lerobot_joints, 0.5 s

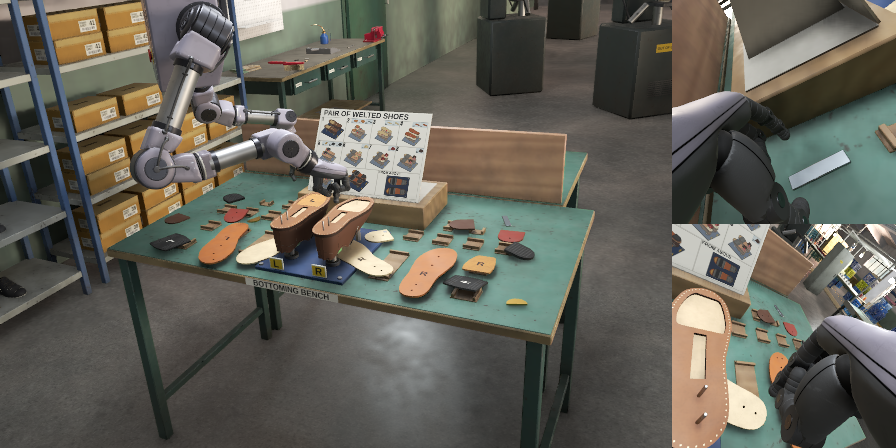R joints -38 15 135 10 -50 0, 307 -289 221, 16 0 -99, 97 19 16, 0, tips 21 45 81, 20 47 125, 5 43 75, -11 40 66, -27 37 60. L joints 0 28 75 61 -60 -53, 391 399 40, -15 -7 -99, -80 60 8, 44, tips 15 -8 119, 24 -91 126, 5 -43 74, -11 -40 66, -27 -38 60. Torso joints 662. Base. Camera -140 -1801 837, 26 88 -40, 95 -31 -7
{"right_j1.pos": -37.9, "right_j2.pos": 15.3, "right_j3.pos": 135.1, "right_j4.pos": 10.2, "right_j5.pos": -50.0, "right_j6.pos": -0.1, "right_grip.pos": 0, "right_thumb_x.pos": 21.5, "right_thumb_y.pos": 44.6, "right_thumb_z.pos": 80.7, "right_index_x.pos": 20.4, "right_index_y.pos": 47.2, "right_index_z.pos": 124.6, "right_middle_x.pos": 5.0, "right_middle_y.pos": 43.5, "right_middle_z.pos": 74.5, "right_ring_x.pos": -11.3, "right_ring_y.pos": 39.8, "right_ring_z.pos": 66.3, "right_little_x.pos": -26.9, "right_little_y.pos": 37.1, "right_little_z.pos": 59.9, "left_j1.pos": 0.0, "left_j2.pos": 27.9, "left_j3.pos": 74.5, "left_j4.pos": 60.7, "left_j5.pos": -60.5, "left_j6.pos": -53.1, "left_grip.pos": 46, "left_thumb_x.pos": 15.4, "left_thumb_y.pos": -8.2, "left_thumb_z.pos": 119.0, "left_index_x.pos": 24.5, "left_index_y.pos": -90.7, "left_index_z.pos": 126.0, "left_middle_x.pos": 5.0, "left_middle_y.pos": -43.4, "left_middle_z.pos": 74.5, "left_ring_x.pos": -11.3, "left_ring_y.pos": -39.9, "left_ring_z.pos": 66.2, "left_little_x.pos": -27.0, "left_little_y.pos": -37.5, "left_little_z.pos": 59.5, "t1.pos": 662.5, "forward.pos": 0.0, "left.pos": 0.0, "turn_left.pos": 0.0}

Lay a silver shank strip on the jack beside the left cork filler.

{"right_j1.pos": -38.0, "right_j2.pos": 15.4, "right_j3.pos": 135.1, "right_j4.pos": 10.2, "right_j5.pos": -49.9, "right_j6.pos": 0.0, "right_grip.pos": 0, "right_thumb_x.pos": 21.8, "right_thumb_y.pos": 44.6, "right_thumb_z.pos": 81.5, "right_index_x.pos": 20.7, "right_index_y.pos": 47.2, "right_index_z.pos": 124.8, "right_middle_x.pos": 5.0, "right_middle_y.pos": 43.3, "right_middle_z.pos": 74.8, "right_ring_x.pos": -11.1, "right_ring_y.pos": 39.8, "right_ring_z.pos": 66.7, "right_little_x.pos": -26.9, "right_little_y.pos": 37.2, "right_little_z.pos": 60.0, "left_j1.pos": -7.0, "left_j2.pos": 24.2, "left_j3.pos": 79.5, "left_j4.pos": 53.3, "left_j5.pos": -47.3, "left_j6.pos": -46.9, "left_grip.pos": 17, "left_thumb_x.pos": 15.4, "left_thumb_y.pos": -28.0, "left_thumb_z.pos": 108.6, "left_index_x.pos": 22.9, "left_index_y.pos": -72.4, "left_index_z.pos": 109.7, "left_middle_x.pos": 5.0, "left_middle_y.pos": -43.4, "left_middle_z.pos": 74.0, "left_ring_x.pos": -11.3, "left_ring_y.pos": -40.0, "left_ring_z.pos": 65.5, "left_little_x.pos": -27.0, "left_little_y.pos": -37.5, "left_little_z.pos": 59.1, "t1.pos": 662.5, "forward.pos": 0.0, "left.pos": -0.1, "turn_left.pos": 0.0}
